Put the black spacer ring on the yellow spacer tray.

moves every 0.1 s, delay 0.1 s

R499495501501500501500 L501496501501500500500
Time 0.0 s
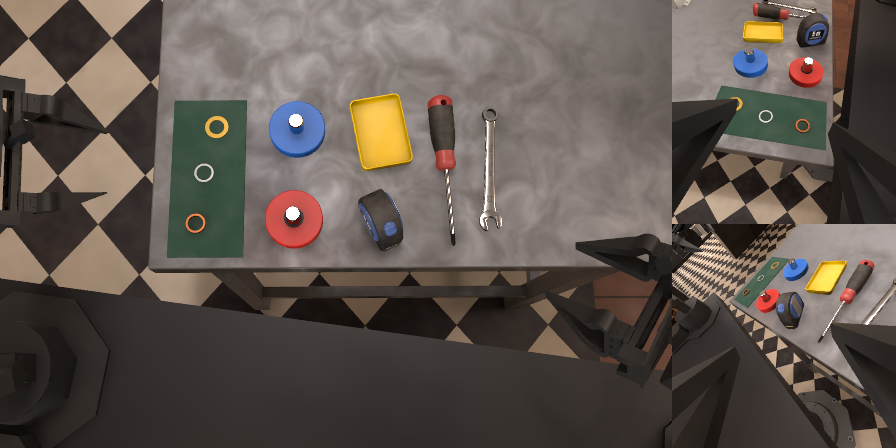C577 R557678279425554540555516582066 L437678314583554509502514401066

L502498501500500501500
L504499500498500502500
L509503500494500506500
L514506500490501510500
L520510500487501514500
L525512500486500517500
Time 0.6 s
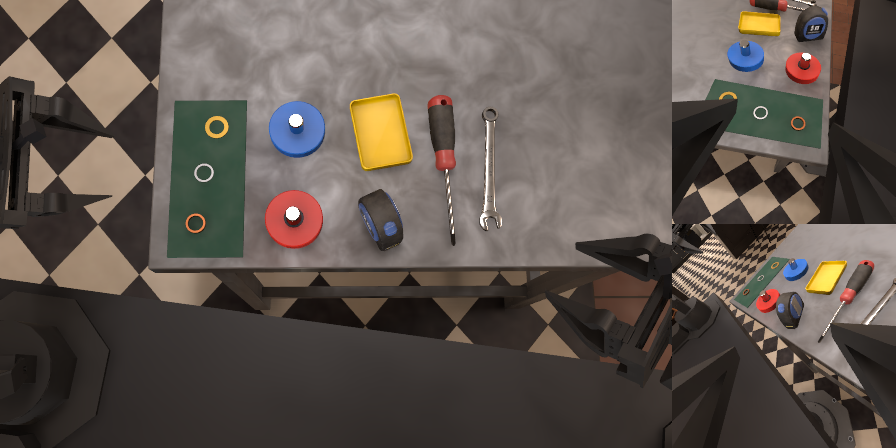C577 R557678279425554540555516582066 L439679313580559506501508400066

L529514501486499519500
L533514501488498521492
L539514502491496523500
L546514501495494524489
L555514500500492522500
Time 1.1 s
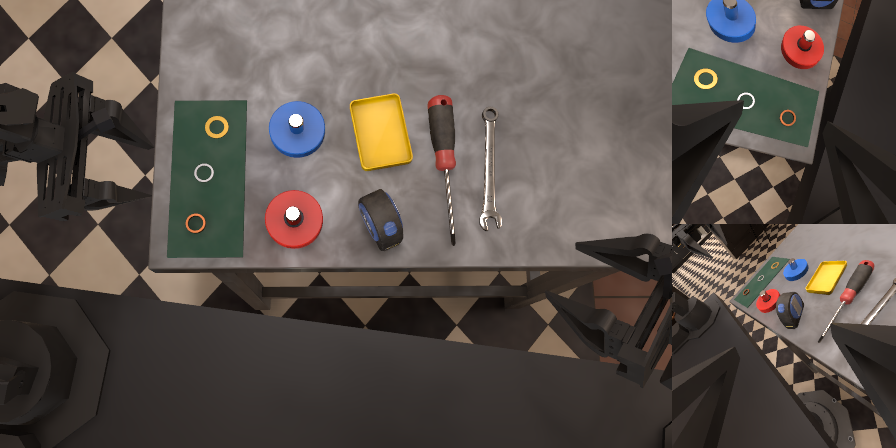C577 R557678279425554540555516582066 L449686312562578493505487401058

L564513497504491520492
L570514493508492515500
L572515489510493510500
L566518486511495505500
L555522486510497502500
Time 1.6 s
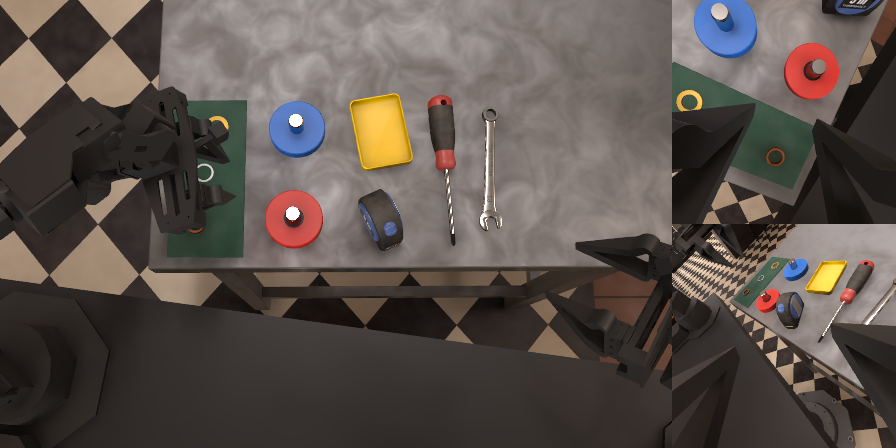C577 R557678279425554540555516582066 L471693309540592501522492403042

L540521489508499500500
L525518493
L513512497
hold
hold
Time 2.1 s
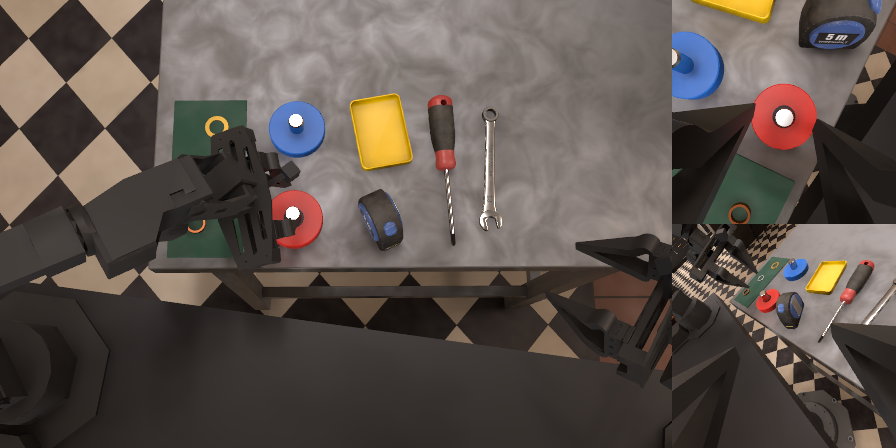C577 R557678279425554540555516582066 L485701305538592510525501403042

L502501499
hold
L502502500499499499500
L501506501497499498500
L501512501495499497500
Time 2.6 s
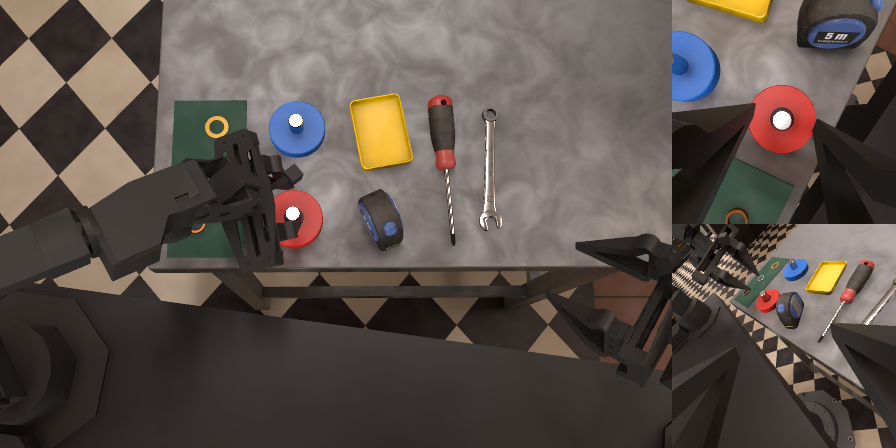C577 R557678279425554540555516582066 L486703305538592510525500403042

L501519502494499497500
L501525502495499497500
L501528502
L500526502
L500521501499499499500
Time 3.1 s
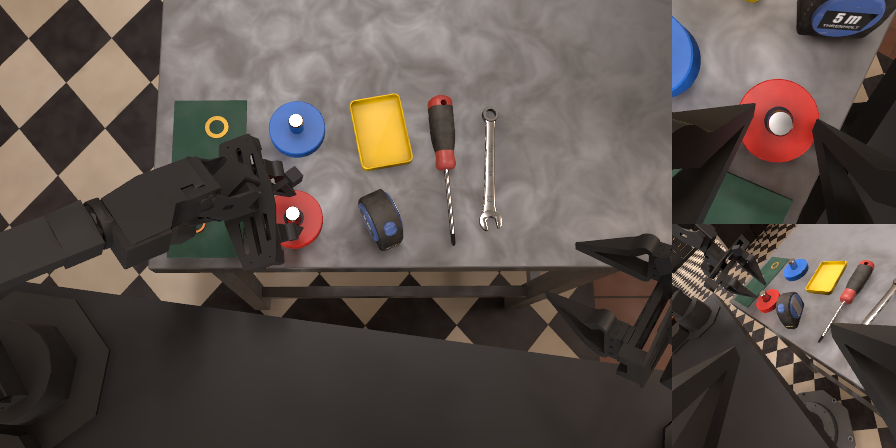C577 R557678279425554540555516582066 L486711305540591505526494404042

L500514501
hold
hold
hold
L500500502
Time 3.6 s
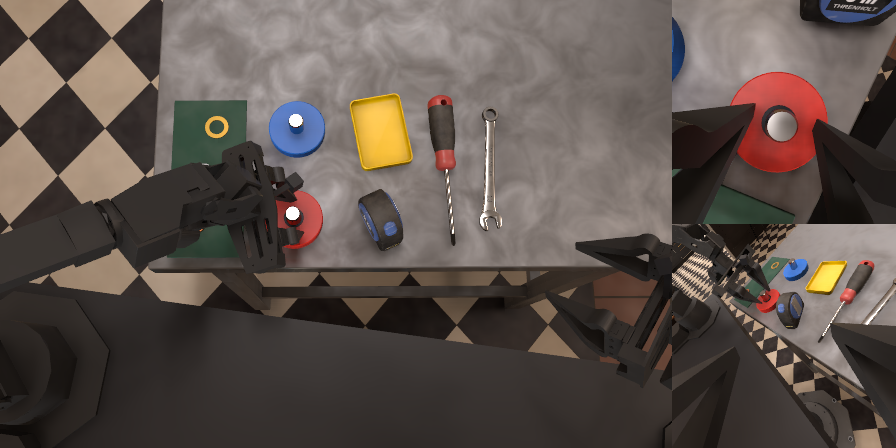C577 R557678279425554540555516582066 L486715305541591504526493404042

L500502503
L500505504
L500507504
L499507503
L499505502
hold
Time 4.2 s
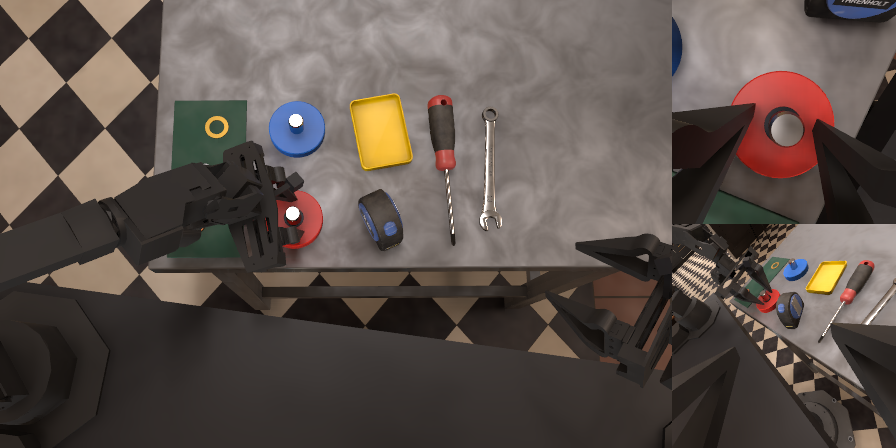C577 R557678279425554540555516582066 L486717306541591504526493404042

L499503501
hold
L499503501500499501479
hold
hold
L499503501500500501492
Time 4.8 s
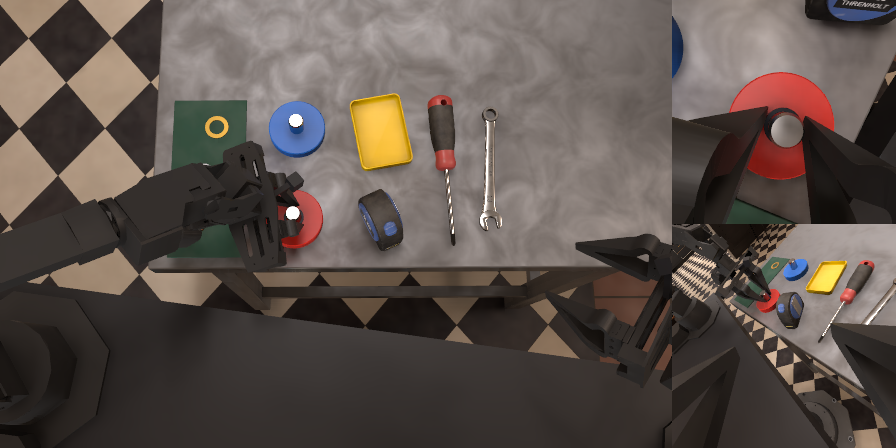C577 R557678279425554540555516582066 L487717306541591504527493404025

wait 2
L499501501500500500504
L502491503501500499500
L504480504503500497500
L505472505
L506465505
L505459505
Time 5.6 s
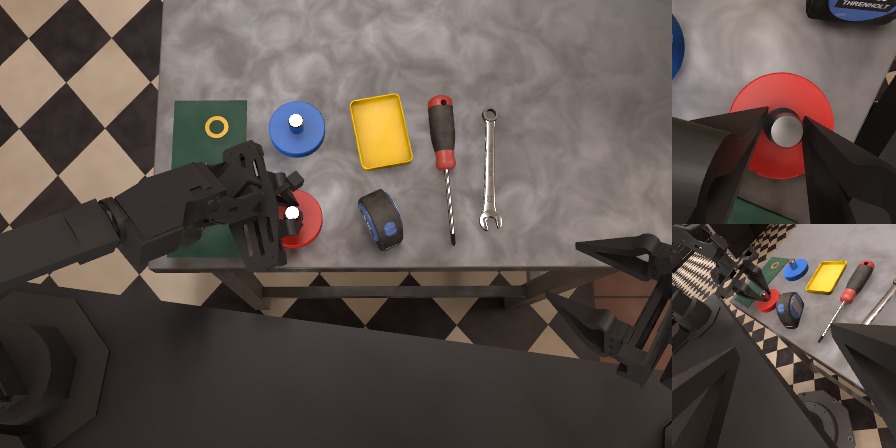C577 R557678279425554540555516582066 L486717306540591504527492404025

L505457504504500495500
L504459503
L504463503
hold
hold
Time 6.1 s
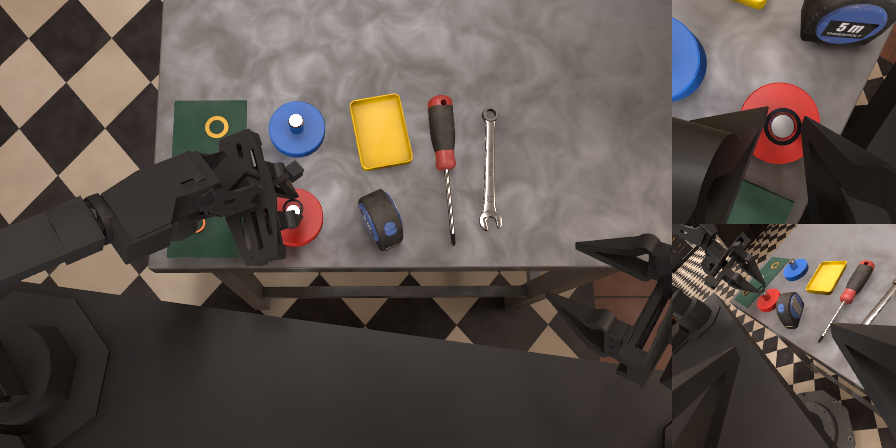C577 R557678279425554540555516582066 L487708306541591505527493404025

hold
hold
L509484508502500497500
L515486514501501498500
L526485525501501497500
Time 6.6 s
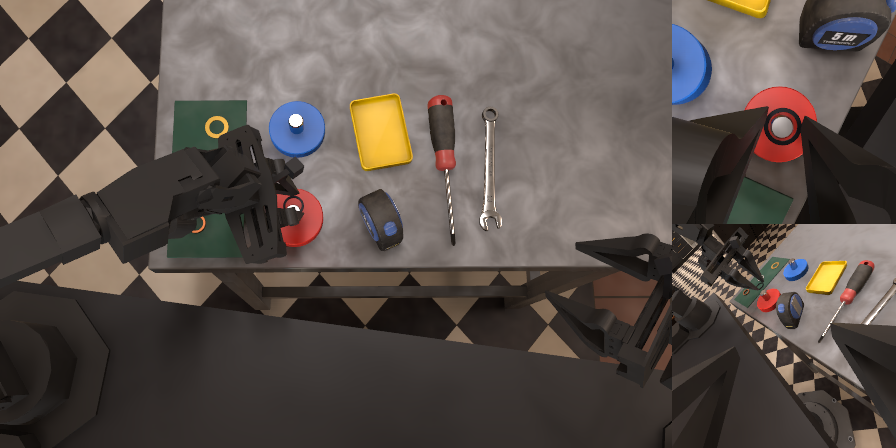C577 R557678279425554540555516582066 L488705307542591505527494404025

L534488535
L542488543501501497500
L546490548501501497500
L548496549501502496500
L547502549
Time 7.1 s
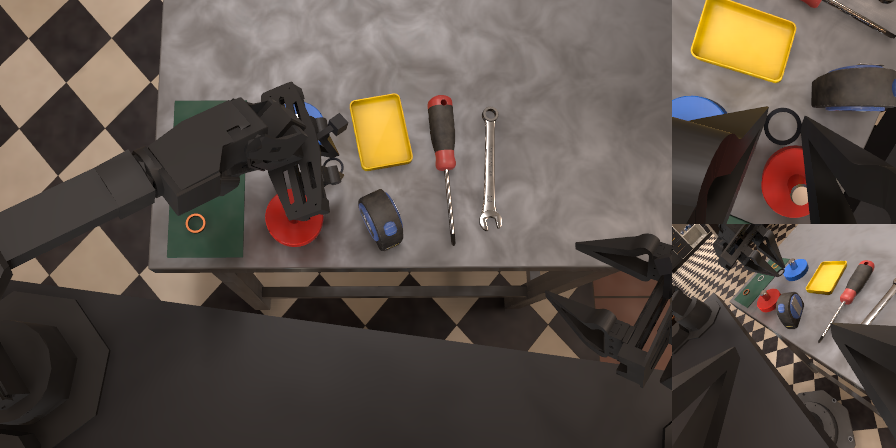C577 R557678279425554540555516582066 L501703320543590505525493403025

L542510545502501496500
L535515539
L525516529502500497500
L516513519502500497500
L509506512
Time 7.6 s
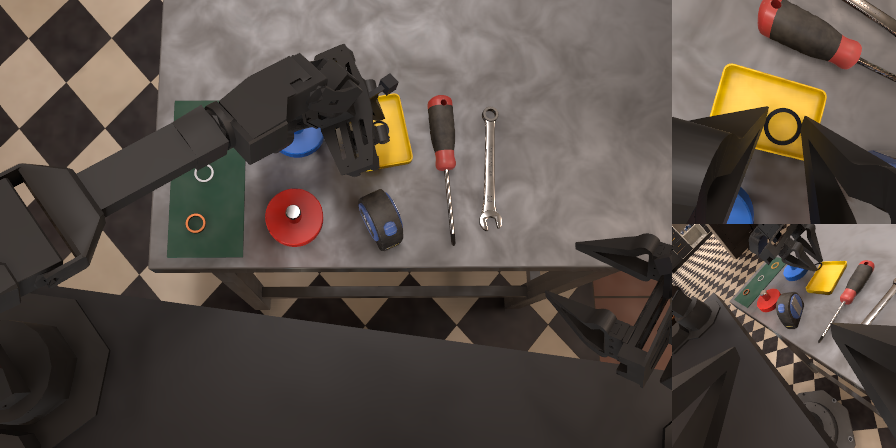C577 R557678279425554540555516582066 L515710333545589505523493403025

hold
hold
hold
L502500504501499499500
L500509503501499500500
L500515503
